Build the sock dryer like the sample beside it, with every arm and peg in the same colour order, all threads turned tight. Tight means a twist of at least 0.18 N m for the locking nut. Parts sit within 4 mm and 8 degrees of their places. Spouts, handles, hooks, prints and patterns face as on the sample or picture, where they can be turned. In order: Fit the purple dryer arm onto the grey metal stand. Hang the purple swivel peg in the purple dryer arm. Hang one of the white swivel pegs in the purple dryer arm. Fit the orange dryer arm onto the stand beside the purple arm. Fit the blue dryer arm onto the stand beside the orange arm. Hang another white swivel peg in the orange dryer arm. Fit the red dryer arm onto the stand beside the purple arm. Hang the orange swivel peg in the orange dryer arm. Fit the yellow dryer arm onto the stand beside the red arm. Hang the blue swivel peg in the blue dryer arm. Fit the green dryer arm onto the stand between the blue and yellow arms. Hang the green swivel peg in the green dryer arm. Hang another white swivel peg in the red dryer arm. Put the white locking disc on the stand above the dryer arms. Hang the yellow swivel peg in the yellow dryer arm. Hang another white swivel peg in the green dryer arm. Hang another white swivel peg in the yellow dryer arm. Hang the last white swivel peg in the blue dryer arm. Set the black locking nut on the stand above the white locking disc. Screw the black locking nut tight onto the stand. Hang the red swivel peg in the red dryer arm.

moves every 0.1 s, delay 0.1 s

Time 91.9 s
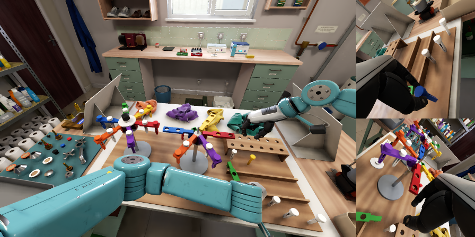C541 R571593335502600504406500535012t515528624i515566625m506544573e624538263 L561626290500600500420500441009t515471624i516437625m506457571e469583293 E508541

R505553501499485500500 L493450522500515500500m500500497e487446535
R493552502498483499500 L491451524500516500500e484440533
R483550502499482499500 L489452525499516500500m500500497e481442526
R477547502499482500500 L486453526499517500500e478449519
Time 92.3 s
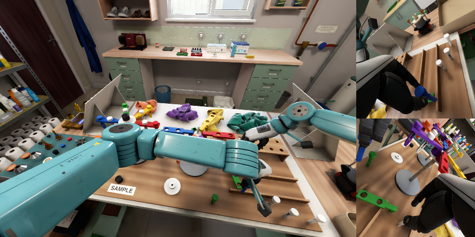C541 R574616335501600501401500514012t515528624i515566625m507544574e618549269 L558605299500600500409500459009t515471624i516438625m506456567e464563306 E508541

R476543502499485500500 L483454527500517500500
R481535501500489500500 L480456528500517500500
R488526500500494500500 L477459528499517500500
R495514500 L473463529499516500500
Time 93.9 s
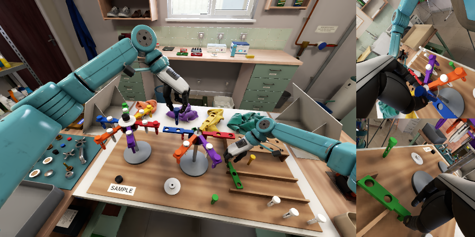C541 R564637336500600500401500490012t515528624i515566625m507544574e604562279 L497567343501600499407501537009t515471624i516438625m506456565e426543312 E508541

L485520506500502501500
L495514502
L499505501
hold
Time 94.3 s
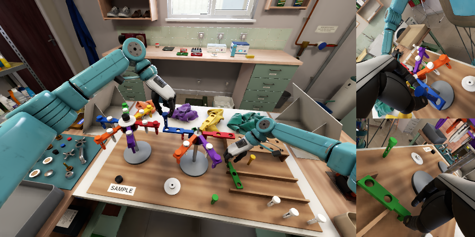C541 R564637336500600500401500490012t515528624i515566625m507544574e604562279 L489574346501600499409501540009t515471624i516438625m506456565e422547311 E508541

hold
R499506500 L502500500500499501500
R499512501 L503501501500498502500
R500515501 L502502501
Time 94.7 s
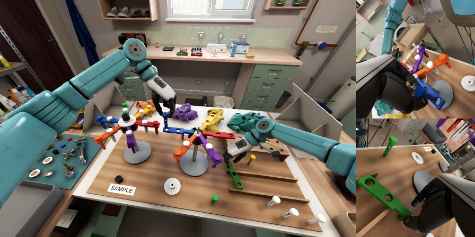C541 R564639336500600500401500490012t515528624i515566625m507544574e604562279 L489575347500600499408500540009t515471624i516438625m506456565e422547311 E508541

R500513500t500501500i499499500 L501504501
Ri500499500 L500506500
R500502500t501507499i501493499m500500498 L500508500
Rt500503500i500496500m499500500 L500512500
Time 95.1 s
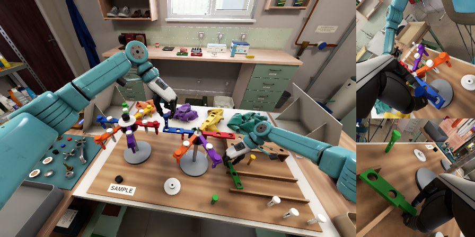C541 R564643336500600500401500490011t515529624i515566625m507544574e601565280 L489577347499600499408499539009t515471624i516438625m506456565e423548311 E508541

Rt500503501i500497501m500500501 L500516500
Ri500498501 L499519499e497506499
Rt500503500i500495500 L500520499
Rt500505500i501493500 L500516500
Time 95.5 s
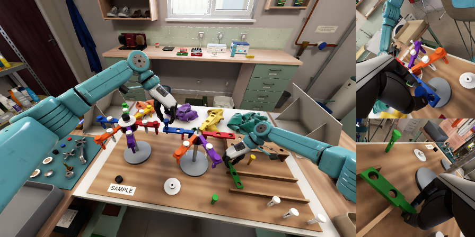C541 R564643336500600500401500490006t515532625i516561626m506544574e601566280 L489584347499600499408499539009t515471624i516438625m506456565e422551310 E508541

R500499500t500507498i501493498m500500499 L500511500t501495499i500504499m500499500
R500489499500501500500t501515495i502486494m500500497 L500509500
R502478499500502500500t503523491i504479490 L500508500
R507468497500508500500m500500497e525478489 L500507500
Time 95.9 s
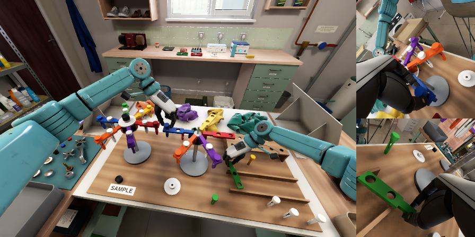C541 R564640335500600500400500491003t515534624i516559625m507544573e602565279 L489589347499600499408499539009t516471624i515437625m506456565e421553309 E508541

R511464493500514500500t502522491i503478491m500500497e533474481 L500505500t501496499i501503499
R513465491501518500500t503522492m500500497e534475476 Lt500499500i500501500
R512468491501519501500m500500497 Lt500501500i500499500
R511471492500519501500 Lt500501500i500499500
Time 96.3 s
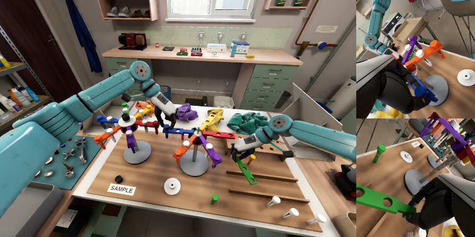C541 R568626333501600501401501512001t512535624i520559626m507544569e614555272 L489590347499600499408499539010t516471624i515437625m506456565e421554309 E508541

R511473493500519501500t507521492m500500497 L500499500t500502500i500498500
R510474493500519500500 L500490500t500502500i500497500
R509475493500519500500t508521492m500500497 L500480498t500503500i500496500m500500501
R508476494500519501500 L501474487500498500500i500496500m500500502
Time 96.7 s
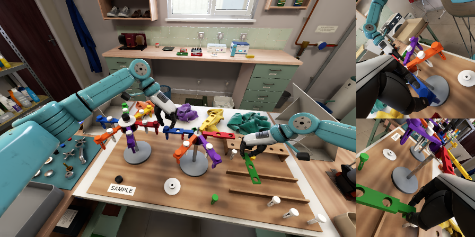C541 R573614330501600501408500539001t513535624i520559626m507544566e624547262 L489588347499600499408500539014t516474624i516434625m506456565e421554309 E508541

R507476496500519501500t508521492m500501498e511484481 L502472475500496500500t500502500m500499504
R504476497500519501500e508483485 L510479462500494500500m500501507
R502476497500519500500 L519488454500492500500m500501505
R501477497500519500500 L527498453499492500500m500500502
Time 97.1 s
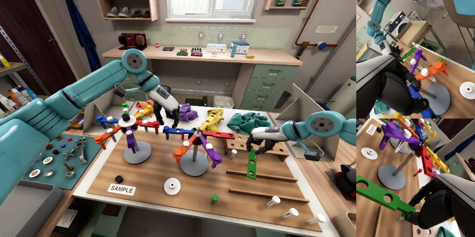C541 R575604328500600502422499563002t516535624i520559626m507545563e629541254 L492578335499600500405499532017t515476624i516431625m506456571e416551308 E508541

R499477499500519501500 L532504455499492500500m500500502
R496477501500519501500 L535509458500491499500e508503503
R492476503500520501500 L537513460500491499500
R489477504500520500500 L537516462499491499500
